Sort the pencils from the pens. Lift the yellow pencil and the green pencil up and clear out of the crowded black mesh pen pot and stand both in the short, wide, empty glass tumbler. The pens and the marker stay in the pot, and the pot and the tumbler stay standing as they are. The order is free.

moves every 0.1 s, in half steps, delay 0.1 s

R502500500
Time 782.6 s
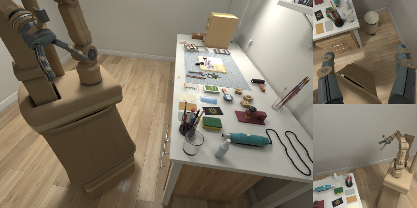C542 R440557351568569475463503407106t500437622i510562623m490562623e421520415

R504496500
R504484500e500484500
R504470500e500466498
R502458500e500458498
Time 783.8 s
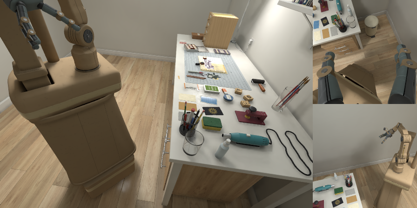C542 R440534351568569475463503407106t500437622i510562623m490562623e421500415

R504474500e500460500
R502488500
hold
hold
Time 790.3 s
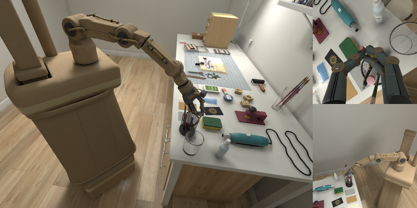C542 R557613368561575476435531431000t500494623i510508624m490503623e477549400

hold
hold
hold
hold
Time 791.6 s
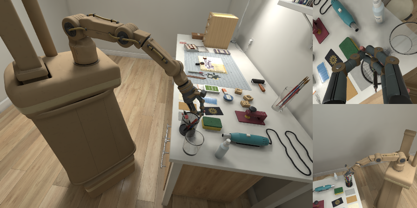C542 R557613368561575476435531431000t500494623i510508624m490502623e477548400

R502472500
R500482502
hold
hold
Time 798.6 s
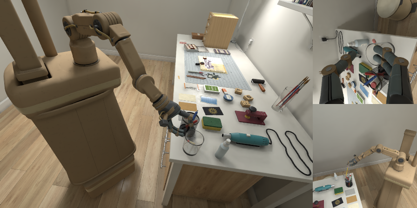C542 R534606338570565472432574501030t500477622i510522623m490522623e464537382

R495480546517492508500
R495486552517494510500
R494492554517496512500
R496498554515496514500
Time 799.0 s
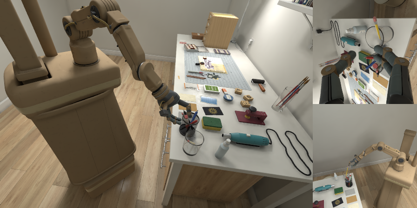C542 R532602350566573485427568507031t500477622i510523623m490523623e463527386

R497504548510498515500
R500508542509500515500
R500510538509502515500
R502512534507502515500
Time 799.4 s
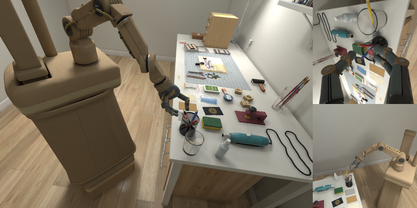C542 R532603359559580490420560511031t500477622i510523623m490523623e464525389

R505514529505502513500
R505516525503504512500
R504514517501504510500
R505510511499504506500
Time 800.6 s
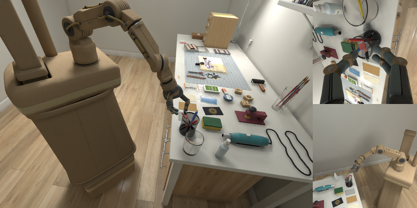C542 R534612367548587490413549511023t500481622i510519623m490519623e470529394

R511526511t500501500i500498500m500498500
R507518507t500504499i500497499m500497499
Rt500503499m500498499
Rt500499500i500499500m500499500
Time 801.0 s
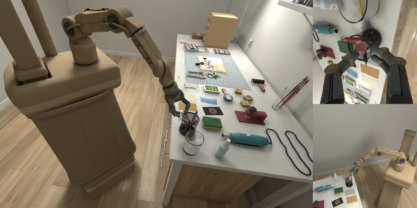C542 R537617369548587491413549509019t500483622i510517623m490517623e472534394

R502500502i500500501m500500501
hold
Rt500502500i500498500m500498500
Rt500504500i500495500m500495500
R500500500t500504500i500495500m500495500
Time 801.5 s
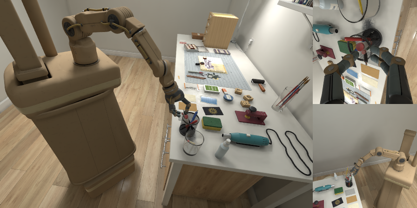C542 R537617369549587491413549509019t500483622i510516623m490516623e472535394

Rt500504500i500495500m500495500
Rt500504500i500495500m500495500
Rt500504500i500495500m500495500
Rt500504500i500495500m500495500
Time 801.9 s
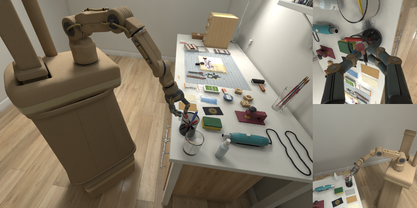C542 R537617369549587491413549509008t500488622i510511623m490510623e472535394

Rt500504500i500494500m500494500
Rt500501500i500499499m500499499
Rt500503499i500497498m500498499
hold
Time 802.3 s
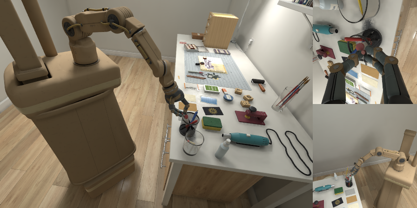C542 R537617369549587491413549509001t500490622i510507624m490505623e472535394

Rt500504498i500495498m500498499
hold
Rt500503499
Rm500499500
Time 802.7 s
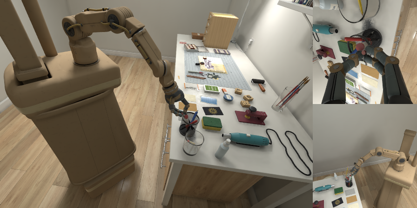C542 R537617369549587491413549509000t500492622i510507623m490504622e472535394

hold
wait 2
R500500500
hold
hold
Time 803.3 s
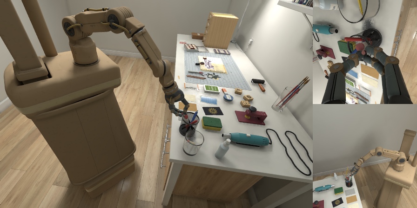C542 R537617369549587491413549509000t500491622i510507623m490503622e472535394

R493478491
R482452482
R470430477
R465414470
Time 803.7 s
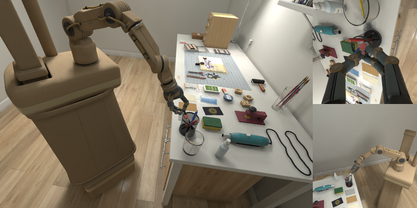C542 R534609366549587491414549509000t500491622i510507623m490503622e470530393

R463406468
R463406468
R469412469
R477422469
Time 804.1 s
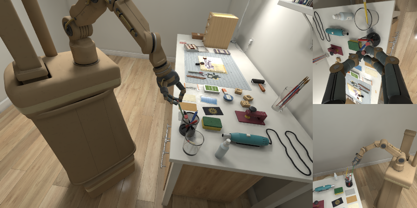C542 R525589359549587491414550509000t500491622i510507623m490503622e461517393

R491442455498502500500
R504466438498502498500
R517502431498502496500
R523532434497502494500
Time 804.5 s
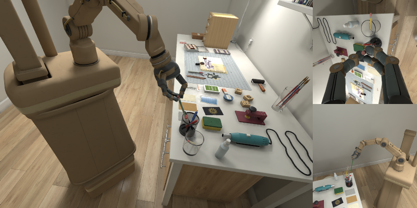C542 R524578347550586490414551510000t500491622i510507623m490503622e458516390

R521546452497504494500
R517546474
R511530489498502498500
hold
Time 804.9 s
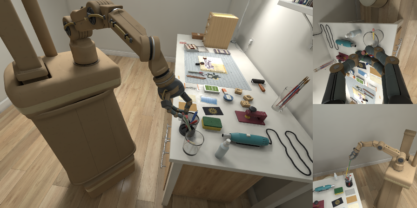C542 R528588338552584488416553511000t500491622i510507623m490503622e461530382

hold
hold
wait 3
R502500504
hold
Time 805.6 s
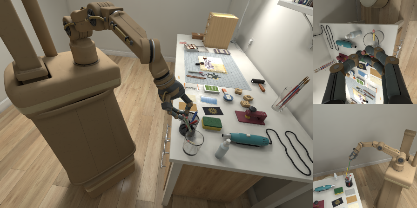C542 R528588338553584487416554511000t500491622i510507623m490503622e461530382

R502500502
hold
R502504502
R507528507498500498500
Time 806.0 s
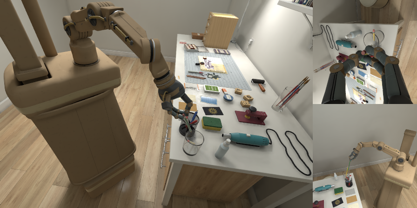C542 R528588338552584487416554511000t500491622i510507623m490503622e462530382

R513554511
R515570514498502498500
R516578516498502496500
R519576514
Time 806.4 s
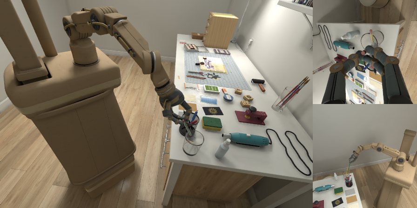C542 R530598340554583486417555511000t500491622i510507623m490503622e463534382

R517568512
R513550509
R509532507
R506516505
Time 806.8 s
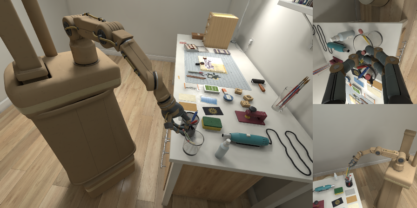C542 R534613342555583486418556511000t500491622i510507623m490503622e466544383

hold
hold
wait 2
Ri500497499
Rt500501500i500499500
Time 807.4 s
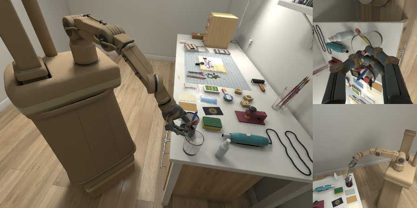C542 R534615342555582486418556511000t500491622i510507623m490503622e467546383

Rt500499500i500501500m500501500
Rt500498500i500501500m500502500
Rt500498500i500502500m500503500
Rt500497500i500502500m500503500
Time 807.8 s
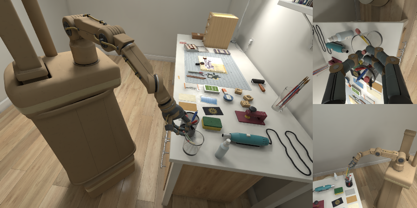C542 R534615342555582486418556511002t500490622i510509624m490504622e467546383

Rt500496500i500504500m500507501
Rt500497500m500507501
Rm500506501
hold
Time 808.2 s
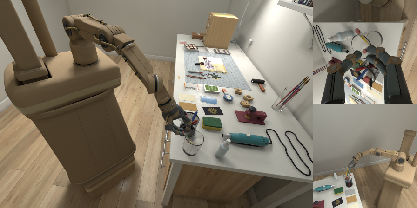C542 R534615342555582486418556511010t500487622i510512624m490509623e467546383

hold
Rm500501500
hold
hold
R498478500498500500500t500495500i500505499m500505500
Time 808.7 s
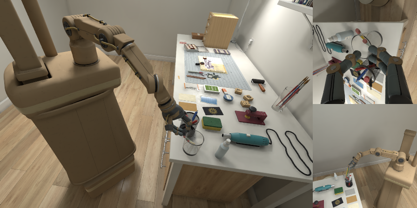C542 R534615342555582486418556511012t500486622i510513624m490513623e467546383

R496454500496498502500t500494500i500506499m500506500
R505444507490488503500
R516444516481478504500i500503500
R522454520477472504500
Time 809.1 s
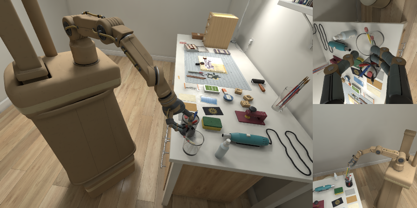C542 R534607343555582485417556505022t500481622i510518623m490518623e466539384

R526466523477470504500
R528472523476470503500
R532476525475470505500
R531480527475470505500
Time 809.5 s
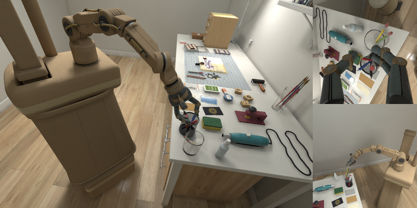C542 R539598347556581482418552477024t500480622i510519623m490519623e468534387

R531484527476472503500
R533488528477472504500
R533492528477470504500
R532496525476470503500
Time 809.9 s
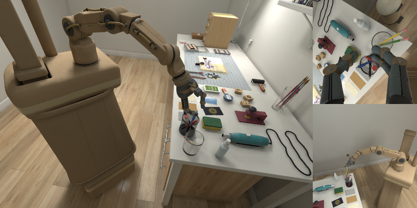C542 R547594354557579480425540447024t500480622i510519623m490519623e471535392

R530500525476470503500
R526504525476470503500
R522508522475472505500
R520512520477472506500
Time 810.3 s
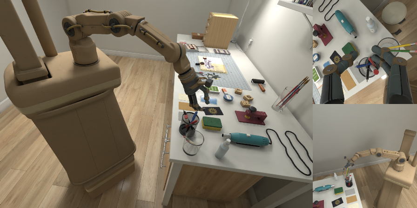C542 R553595359560577478439526425024t500480622i510519623m490519623e474538395

R516516518477472504500
R509516513482476502500
R503514508486482503500
R502508504
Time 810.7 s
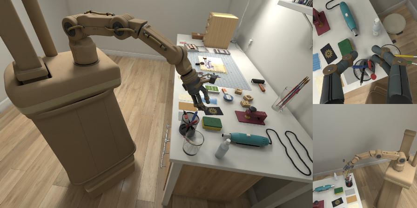C542 R556597362561576478453513413024t500480622i510519623m490519623e475540396

R502502500498498500500
hold
hold
R500500502
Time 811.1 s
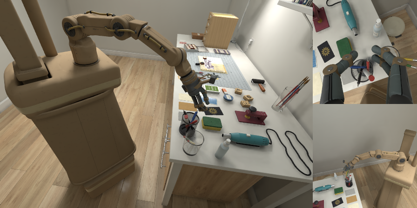C542 R556598362562575478456509411024t500480622i510519623m490519623e475541397

hold
R500506502
R500518500e500520500
R502534500e500538500
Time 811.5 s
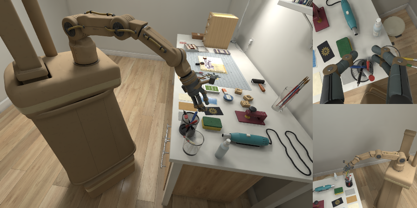C542 R556600362562575478456510411024t500480622i510519623m490519623e475542397

R502544502e500546500
R500550502e500548500
R500552500e500550500
R500546500e500546500
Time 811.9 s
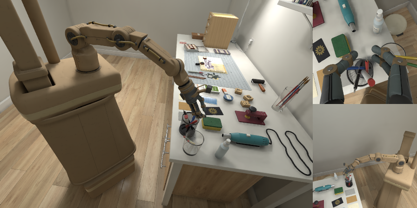C542 R556610362562575478456510411024t500480622i510519623m490519623e475550397

R502532502e500538500
R502516502
hold
hold
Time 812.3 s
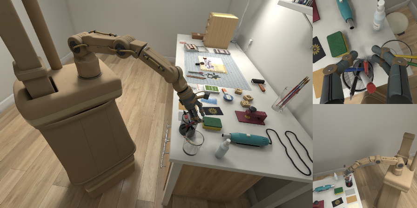C542 R556616362562575478456510411024t500480622i510519623m490519623e475558397

R500502500
hold
Rt500501500i500499500m500499500
R496510504i500499500
R491522509t500504499i500498500m500497499
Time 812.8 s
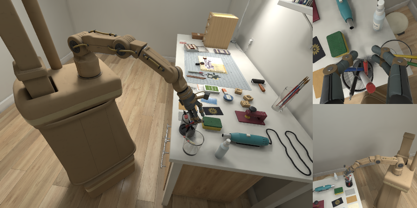C542 R556616362562575478456510411023t500480622i510518623m490518623e475558397

R487528511t500503500i500498500m500497500
R487530511t500502500i500499500m500498500
R489526509t500500501m500501500
R491520509t500501500m500499500
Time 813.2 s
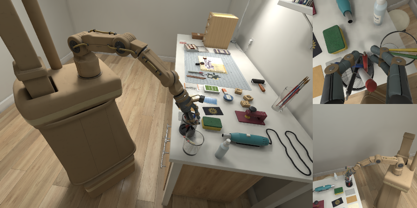C542 R553623364562575478456510411018t500483622i510517623m490516623e475556397

R493512505t500503499i500498500m500498500
Rt500501500m500498500
Rt500503499
Rt500499500
hold
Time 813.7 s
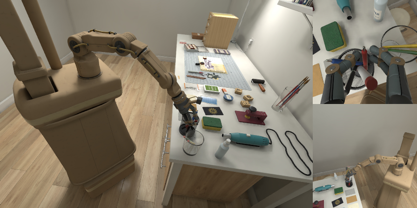C542 R552624365562575478456510411016t500485622i510515623m490515623e475556397

Rt500500501
Rt500504500i500496500m500496500
hold
Rt500505500i500496500m500496500
Rt500504500i500496500m500495500
Rt500504500i500496500m500495500
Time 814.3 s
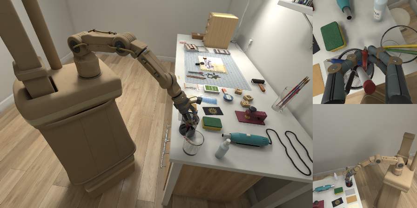C542 R552624365562575478456510411008t500489622i510511623m490512623e475556397

Rt500499500i500501500m500495500
Ri500501500m500494500
Rt500502499i500498499m500498499
Rt500507497i500495498m500497498
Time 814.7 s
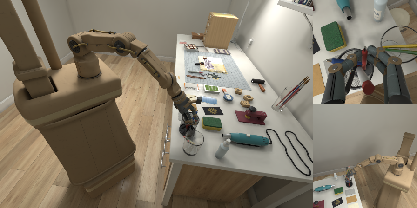C542 R552624365562575478456509411007t500488623i510511623m490509624e475556397

Rt500509497i500494498m500497498
R502502502m500496498
Rt500506498m500495498
hold
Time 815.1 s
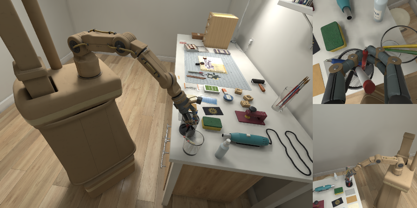C542 R552624365562575478456509411005t500490622i510510623m490509623e475556397

hold
R505484494
R507468489500498500500
R507468489498492500500t500504499i500496499m500496499
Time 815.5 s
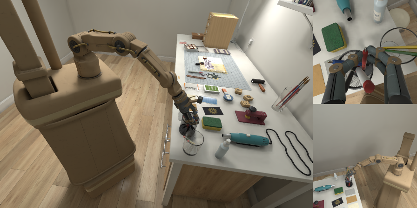C542 R553622364562575478456510410005t500490622i510510623m490509623e474555397

R507476495496488500500
R506482499496484498500
R504488500496480498500t500505498
R502492500498478496500
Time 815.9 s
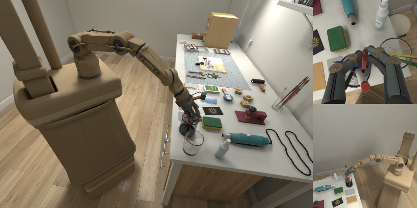C542 R554617363565574483466508406005t500490623i510510623m490509624e473554395

R504494502498478496500
R504494502497476494500
R502492502499474492500
R502486504499472490500
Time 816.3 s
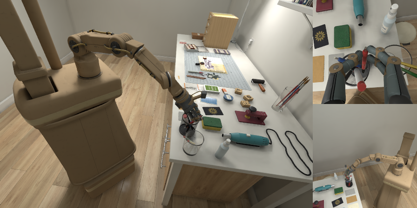C542 R554615363570571494483507402005t500490623i510510623m490509624e472555393

R502482504499472486500
R502480502498470482500
R500476502498470478500
R500474502498474476500
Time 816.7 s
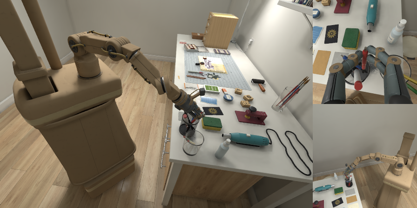C542 R555611364577563509506507400005t500490623i510510623m490509624e470557388

R502478504499478474500
R501488506498486478500
R502500504497496486500
R502502504
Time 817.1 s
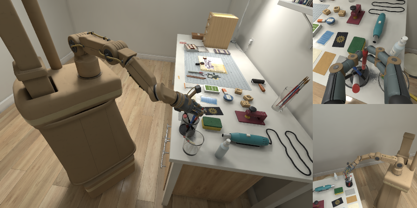C542 R555607365586548519520503402005t500490622i510510623m490509624e468559385

R502502504498500498500
hold
hold
R500500500
hold
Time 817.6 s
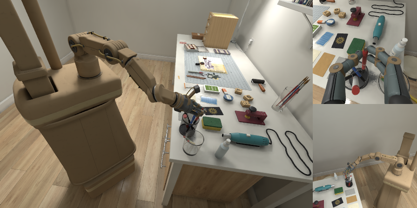C542 R555607365586547519520503402005t500490623i510510623m490509624e468559385

R500504502500502500500
R500510502500508500500
R500516502500514498500
R498522502498516498500
